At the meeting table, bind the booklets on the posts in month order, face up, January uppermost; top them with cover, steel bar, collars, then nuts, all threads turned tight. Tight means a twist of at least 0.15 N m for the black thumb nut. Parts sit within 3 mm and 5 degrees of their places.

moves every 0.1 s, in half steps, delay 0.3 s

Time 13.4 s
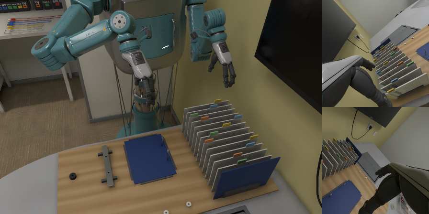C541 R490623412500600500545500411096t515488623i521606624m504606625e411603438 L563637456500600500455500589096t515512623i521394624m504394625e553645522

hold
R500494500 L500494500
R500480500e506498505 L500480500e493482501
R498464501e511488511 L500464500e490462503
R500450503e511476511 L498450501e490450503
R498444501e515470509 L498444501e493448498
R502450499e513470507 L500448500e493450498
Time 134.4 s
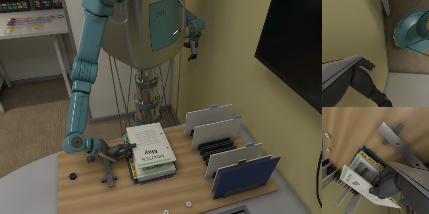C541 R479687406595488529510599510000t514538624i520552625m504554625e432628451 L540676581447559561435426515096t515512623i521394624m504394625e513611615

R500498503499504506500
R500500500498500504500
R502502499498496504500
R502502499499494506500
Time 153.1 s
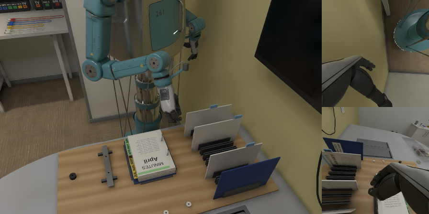C541 R524658424541590518486525404008t515535624i521559626m504558625e442633463 L540676581447559561435426515096t515512623i521394624m504394625e513611614

R595498568475466530500e608486502
R582508563478470527500
R563516555483476523500
R538528536489486516500
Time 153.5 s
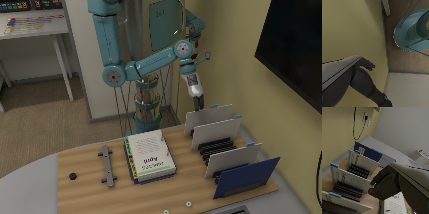C541 R545655435520598507510505401008t515535624i521559626m504558625e464633455 L540676581447559561435426515096t515512623i521394624m504394625e513611615

R517536519495494506500
R506538508
R501532502500498500500
R498518501
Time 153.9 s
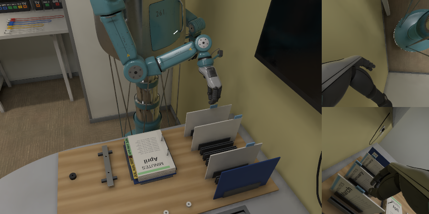C541 R558658446503600495527494404008t515535624i521559626m504558625e480630459 L541676581447559561435426515096t515512623i521394624m504394625e513611614

R498506501
hold
hold
hold
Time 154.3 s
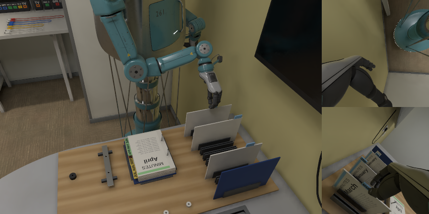C541 R558664447502600494528494404008t515535624i521559626m504558625e479630460 L540676581447559561435426515096t515512623i521394624m504394625e513611614

R499512498
R499524498
R499530498
R500528500
R500526500
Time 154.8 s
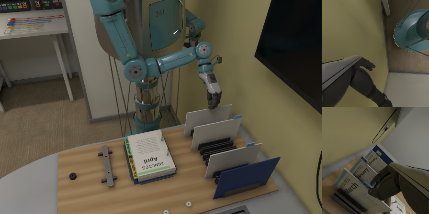C541 R558665447502600494528494404008t515535624i521559626m504558625e479630460 L540676581447559561435426515096t515512623i521394624m504394625e513611614

R500520500
R500512500
hold
hold
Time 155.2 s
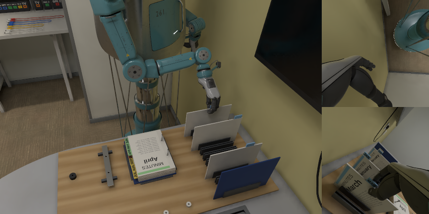C541 R558672447502600494528494404008t515535624i521559626m504558625e478630461 L540676581447559561435426515096t515512623i521394624m504394625e513611614

Rt500501500i500497500m500497500
Rt500503500i500494500m500495500
hold
Rt500503500i500494499m500495500
Rt500501500i500497499m501499500
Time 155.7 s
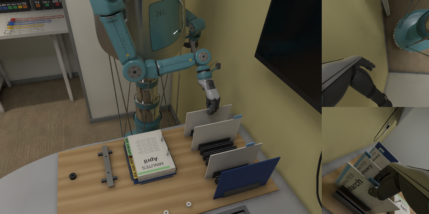C541 R558673447502600494528494404007t515535624i521558626m504557625e478631461 L540676581447559561435426515096t515512623i521394624m504394625e513611614

Rt500508498i500495498m501498499
Rt501514495i499492497m501497498
Rt501515494i499491496m500496497
R500498500t501515494i499489496m500494497
R500488500
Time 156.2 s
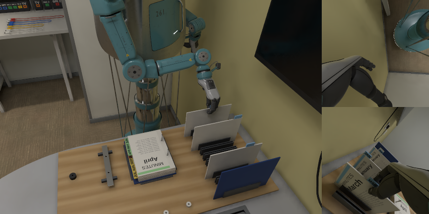C541 R558673447502600494528494404000t515537624i521553625m504553625e478631461 L540676581447559561435426515096t515512623i521394624m504394625e513611614

R500474500503500500500e505498491
R502462499507500502500t502515495m500495498
R502458499511500504500
R502470499
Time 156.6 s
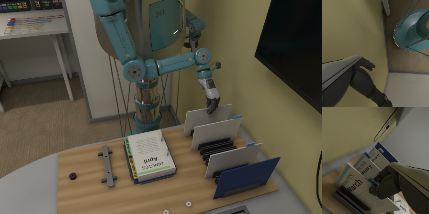C541 R558672447502600494528494404000t515539624i521552626m504553625e478631461 L540676581447559561435426515096t515512623i521394624m504394625e513611614

hold
R500498500502500499500
hold
hold
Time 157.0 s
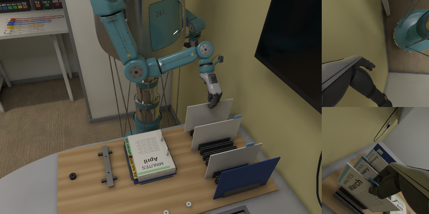C541 R558665447500600500528500404000t515538624i521552626m504553625e480630459 L540676581447559561435426515096t515512623i521394624m504394625e513611615

R489478489509498498500
R473456475518498494500
R454442460527496486500
R438438446533496480500e429504444
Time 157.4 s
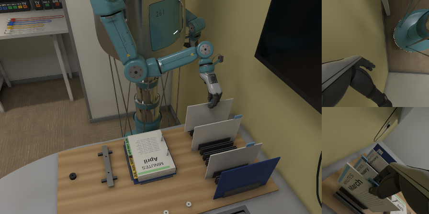C541 R558664447501600500528500404000t515538624i521552626m504553625e479630459 L540676581447559561435426515096t515512623i521394624m504394625e513611615

R428440439533498477500e415498432
R422446439534500476500e410494448
R420458443536504477500e411496473
R420468446536508477500
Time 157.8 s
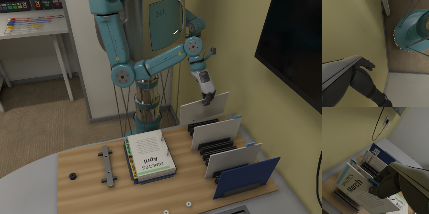C541 R548652438512597521532516407000t515538624i521552626m504553625e469631452 L540676581447559561435426515096t515512623i521394624m504394625e513611615

R421480447537512479500
R420490448539514482500
R419504451542518483500
R419516454545524483500
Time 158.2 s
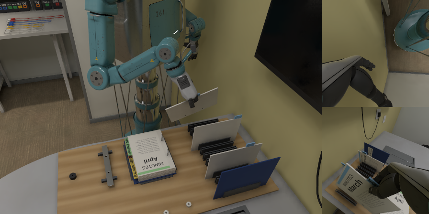C541 R532643427529585544533534412000t515538624i521552626m504553625e451630445 L540676581447559561435426515096t515512623i521394624m504394625e513611614

R419528457547528486500
R419538461550530486500
R425546465551532488500
R427552471553532490500
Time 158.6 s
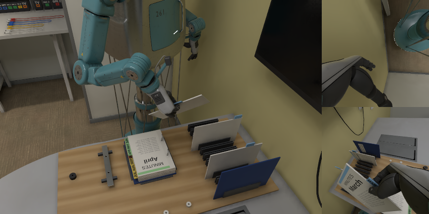C541 R516644418546564562526557422000t515538624i521552626m504553625e436629449 L540676581447559561435426515096t515512623i521394624m504394625e513611615

R432554477551532491500
R437556480549534492500
R439558484549536492500
R442560487549536495500
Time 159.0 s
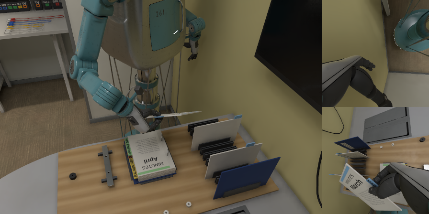C541 R502651412563538568518578440000t515538624i521552626m504552625e430629455 L540676581447559561435426515096t515512623i521394624m504394625e513611614

R444560490549536495500
R450558494546536495500
R458554497540534497500
R467548500534530499500
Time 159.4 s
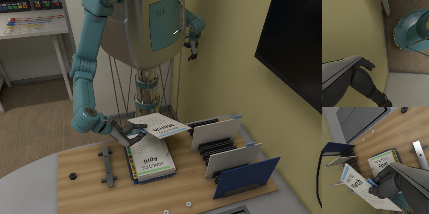C541 R488664407583507555510596472000t515538624i521552626m504552625e429629458 L540676581447559561435426515096t515512623i521394624m504394625e513611615

R477542500527522499500
R484534499517516499500
R490524500508510501500
R496518501
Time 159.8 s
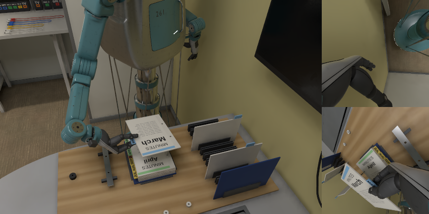C541 R480674406594491534510599498000t515538624i521552626m504552625e429629459 L540676581447559561435426515096t515512623i521394624m504394625e513611615

R498512501503500500500
R500510500
R500506500500500500500t502517493i499491496m501496498
hold
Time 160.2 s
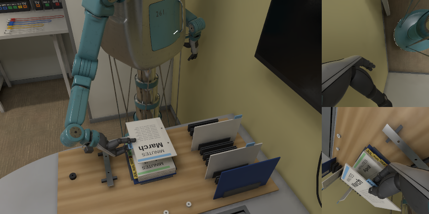C541 R479679406596489527510599504000t515538624i521552626m504552625e430629459 L540676581447559561435426515096t515512623i521394624m504394625e513611615

hold
hold
hold
hold
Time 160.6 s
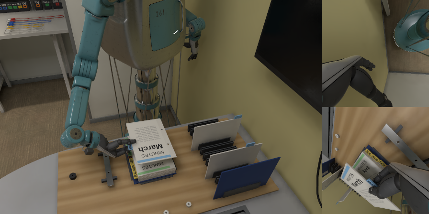C541 R479680406596489527510599504000t515538624i521552625m505553625e430629458 L540676581447559561435426515096t515512623i521394624m504394625e513611615

hold
R502510499498498501500
R502522499497496502500
R502526499
R500524500
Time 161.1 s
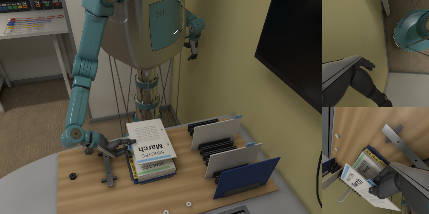C541 R479681406596490528510599504000t515538624i521552625m505553625e430629458 L540676581447559561435426515096t515512623i521394624m504394625e513611615

R500514500498500504500
R500506500496500508500
R500502500499504508500
R498500501499506506500
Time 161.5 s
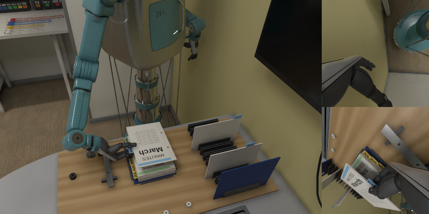C541 R479686405595491529508600503000t515538624i521552625m505553625e432629455 L540676581447559561435426515096t515512623i521394624m504394625e513611615

R500500503499508506500
R500498503499508506500
R500498500498506504500
R500500500498502504500
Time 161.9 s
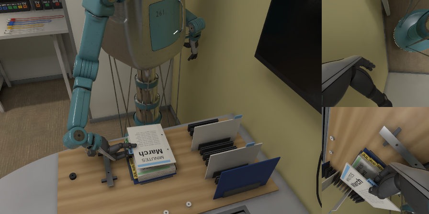C541 R479686405596497527503600501000t516538624i521552625m505553625e431630457 L540676581447559561435426515096t515512623i521394624m504394625e513611615

R500504500498496504500
R503504500499494506500t503516494
hold
R502500499500498500500
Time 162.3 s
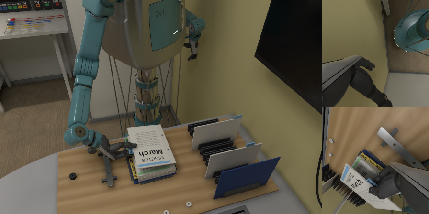C541 R479686406597501524499600500000t516538624i521552625m505553625e431630461 L540676581447559561435426515096t515512623i521394624m504394625e513611615

hold
hold
R500500500497500510500
R500502500492500519500
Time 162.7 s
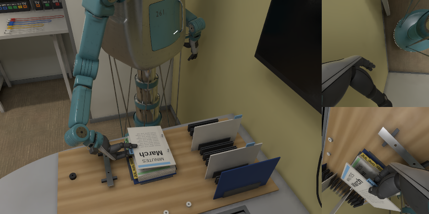C541 R479687405596503527497600500000t516538624i521552625m505553625e431630460 L540676581447559561435426515096t515512623i521394624m504394625e513611614

R501504502490500526500
R501504502491500527500
R501502502492500529500e499500518
R503500500492500529500
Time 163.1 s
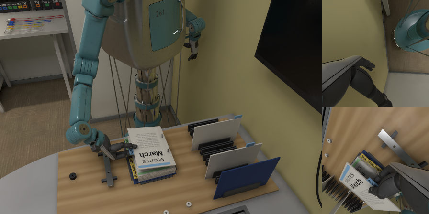C541 R479688405596512527488599496000t516538624i521552625m505553625e430630461 L540676581447559561435426515096t515512623i521394624m504394625e513611615

R503500500493500523500
R500500500495500516500t502512496i500493498m500497499
R500498500497500510500t501504499i500498499m500499499
Rt500499500i500500499m500500499
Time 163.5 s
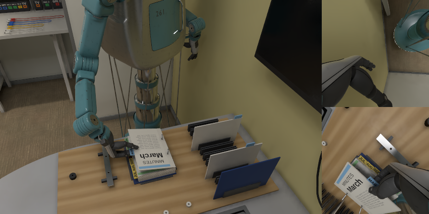C541 R480689406591533525468594490000t516539624i521552625m505553625e429630466 L540676581447559561435426515096t515512623i521394624m504394625e513611614

Rt500498500i499501500m500501500
Rt500498500i499501500m500501500
Rt500498500i500502500m500502500
Rt500496500i500504500m500504500
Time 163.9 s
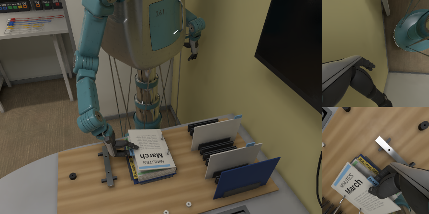C541 R479689406589539524462592488002t516537624i521554626m505554625e429630467 L540676581447559561435426515096t515512623i521394624m504394625e513611614

Rt500498500
Ri500502500
Rt500501500
hold
hold
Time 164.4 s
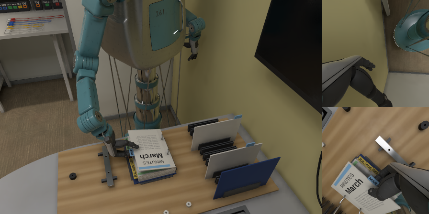C541 R479689406589539524463592488009t516534624i521558626m505558626e429630467 L540676581447559561435426515096t515512623i521394624m504394625e513611614

R494502499497500510500
R488502497495500519500
R478500494494500522500
R468500492495500519500
R459500489495500514500
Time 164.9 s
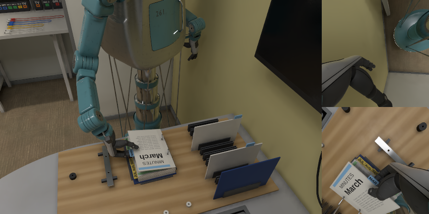C541 R479689405587543524459590487009t516535624i521559626m505559626e429630467 L540676581447559561435426515096t515512623i521394624m504394625e513611614

R458496485496498511500t499499500i500498499
R494480479487488510500t499500500i500499499
R537462476477476510500
R579452474472466509500
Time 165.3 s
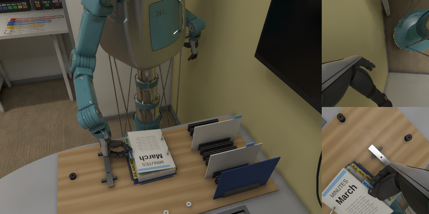C541 R471690403581555522448584484009t516535624i521559626m505559626e426628467 L540676581447559561435426515096t515512623i521394624m504394625e513611614

R600450473469462512500
R609448474468460514500
R610446476468460514500
R608446477471460515500
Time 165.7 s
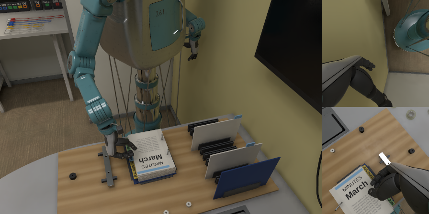C541 R478683399574563526447577465009t515535624i521558625m505559626e426628463 L540676581447559561435426515096t515512623i521394624m504394625e513611614

R608446477471460515500
R610448478472462516500
R609450481473462518500
R611452483473460518500
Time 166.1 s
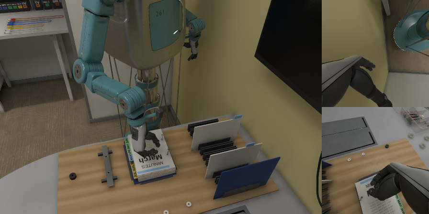C541 R503672394555578529456557431009t515535624i521558625m505559626e435629451 L540676581447559561435426515096t515512623i521394624m504394625e513611614

R613454486473460518500
R614460490473460518500
R615466495475460520500
R616472499475460520500
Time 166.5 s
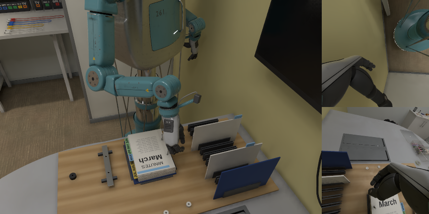C541 R523663390539588526470539413009t515535624i521558625m505559626e451627438 L540676581447559561435426515096t515512623i521394624m504394625e513611614

R618480505473460518500
R615490512472460516500
R609500517471460515500
R594510521474464512500e566470507
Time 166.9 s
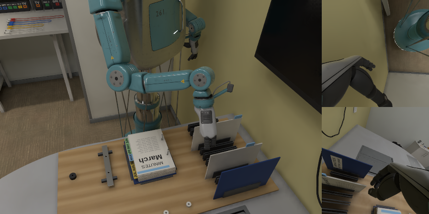C541 R549655388516598515496516401009t515535624i521558625m505559626e472621430 L540676581447559561435426515096t515512623i521394624m504394625e513611614

R574518521481472507500
R547530515488482504500
R522538508493492501500
R505540504497498500500
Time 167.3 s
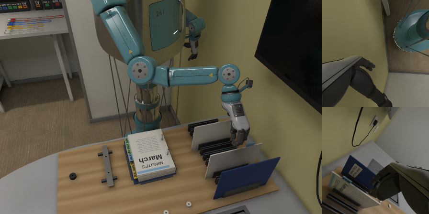C541 R570656391503600498522498403009t515535624i521558625m505559626e489613430 L541676581447559561435426515096t515512623i521394624m504394625e513611614

R501534502
R500520500
hold
hold
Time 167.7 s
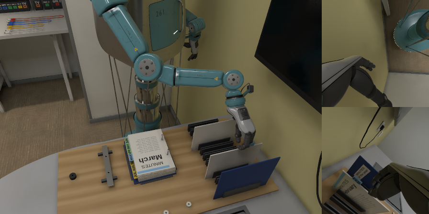C541 R574663392501600494528494404009t515535624i521558625m505559626e494612433 L540676581447559561435426515096t515512623i521394624m504394625e513611614

hold
hold
R500512500
R498524501
R498528501
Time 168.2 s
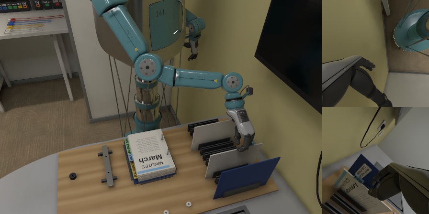C541 R574665392502600494528494404009t515535624i521558625m505559626e495612434 L540676581447559561435426515096t515512623i521394624m504394625e513611615

R500528500
R500524500
R500520500
R500512500
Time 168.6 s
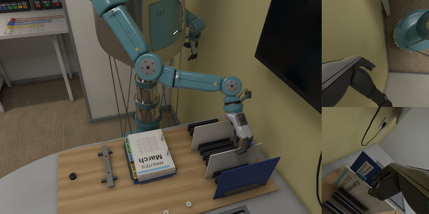C541 R574669392502600494528494404009t515535624i521558625m505559626e495613435 L540676581447559561435426515096t515512623i521394624m504394625e513611614

hold
hold
Rt500502500i500499500m500497499
Rt500504500i500496500m500494499
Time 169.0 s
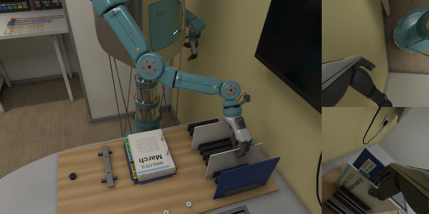C541 R574673392501600494528494404009t515535624i521558625m505559626e496613436 L540676581447559561435426515096t515512623i521394624m504394625e513611614

Rm500495500
Rt500504500i500496500m500496500
Rt500499500i500496500m500501500
Rt501500500m500499500
Rt501506498i500497499m500498499
Rt501513496i499495497m500495498
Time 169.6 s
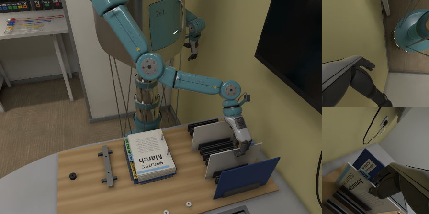C541 R574673392502600494528494404002t515537624i521555625m505555625e496613436 L540676581447559561435426515096t515512623i521394624m504394625e513611614

R500500500t501517494i499492496m500495497
R500488500
R500474500m500495498
R500462497507500502500
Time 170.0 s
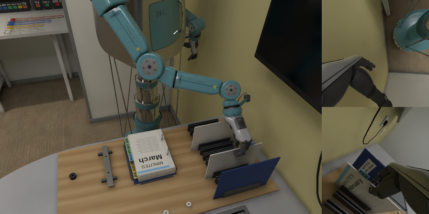C541 R574673392502600494528494404000t515538624i521553625m504554625e496613436 L540676581447559561435426515096t515512623i521394624m504394625e513611614

R500458497512500503500m500494498
R502470499
R500488500504500502500
hold
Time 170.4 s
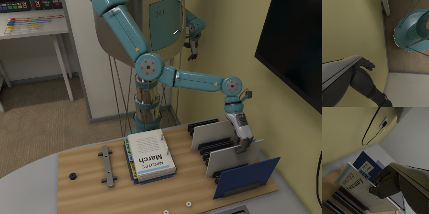C541 R574668392501600496528496404000t515539624i521553625m504554625e495612434 L540676581447559561435426515096t515512623i521394624m504394625e513611614

hold
R494478495506500498500
R482454486512498496500
R461434469519498493500
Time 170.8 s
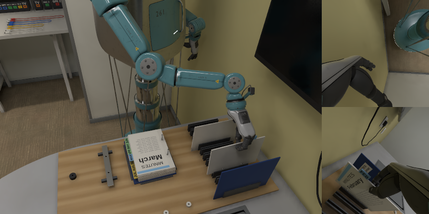C541 R574664392500600500528500404000t515539624i521553625m504553626e496611433 L540676581447559561435426515096t515512623i521394624m504394625e513611614

R441426457526500488500e438498446
R423422446529504482500
R414426440531506481500
R408436440531510478500
